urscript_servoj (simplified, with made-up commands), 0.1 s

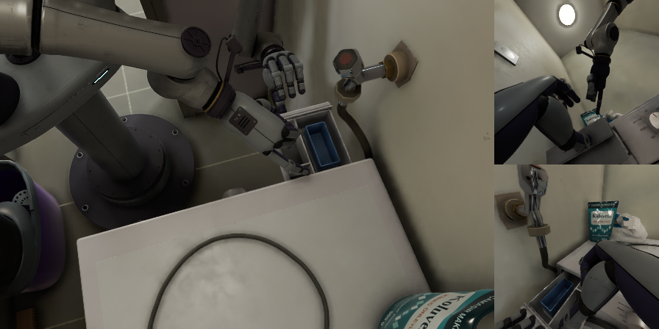R joints -39 60 73 83 -25 -39, 614 220 902, 29 57 -76, 95 -27 17, 29, tips 9 -16 133, 22 31 83, 6 27 83, -18 125 132. L joints 40 65 115 -83 -110 -17, 538 288 837, 81 -59 -8, -6 5 -100, 69, tips 17 -9 136, 26 -94 138, 5 -95 138, -16 -95 134. Camera 766 -64 1538, -26 25 -93, 74 67 -2
right: servoj([-0.6794, 1.0486, 1.2772, 1.4472, -0.4418, -0.6877])
right: rq_move(186)
right: set_thumb([0.009, -0.016, 0.133])
right: set_index([0.022, 0.031, 0.083])
right: set_middle([0.006, 0.027, 0.083])
right: set_ring([-0.018, 0.125, 0.132])
left: servoj([0.6897, 1.1291, 2.0057, -1.4515, -1.9130, -0.2964])
left: rq_move(88)
left: set_thumb([0.017, -0.009, 0.136])
left: set_index([0.026, -0.094, 0.138])
left: set_middle([0.005, -0.095, 0.138])
left: set_ring([-0.016, -0.095, 0.134])

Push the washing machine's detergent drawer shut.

right: servoj([-0.6677, 0.9273, 1.4515, 1.3326, -0.4435, -0.5700])
right: rq_move(185)
right: set_thumb([0.010, -0.016, 0.133])
right: set_middle([0.005, 0.027, 0.083])
right: set_ring([-0.019, 0.125, 0.132])
left: servoj([0.6332, 1.1468, 1.9669, -1.3864, -1.9086, -0.2754])
left: set_thumb([0.017, -0.009, 0.137])
